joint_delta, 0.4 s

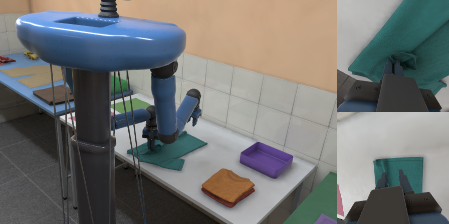R joints 7 7 107 8 -90 16, 559 -243 131, 42 9 -90, -31 -92 -24, 34. L joints -47 7 91 0 -98 55, 355 -73 20, 0 0 -100, 14 -99 0, 9. Torso joints 708. Base. Camera -1140 -636 953, 87 28 -40, 32 -94 5

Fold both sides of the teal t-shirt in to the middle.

L500500500500501500495 B500500500
